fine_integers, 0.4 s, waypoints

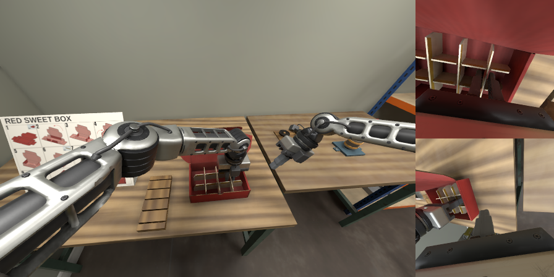R 414 -295 110, 1 47 -88, -2 -88 -47, 0. L 428 -136 35, 0 0 -100, -3 -100 -1, 15. Base. Head -6 42. Camera 123 -10 536, 74 -8 -67, -11 -99 0
41440,-29472,11028,-26538,275,-40,0,42763,-13563,3497,-31361,540,-64,1522,0,0,0,-1133,7316

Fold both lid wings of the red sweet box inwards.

41430,-29466,11075,-26539,274,-49,0,42845,-13579,4087,-31372,544,-53,1522,-10,0,2,-1118,7310
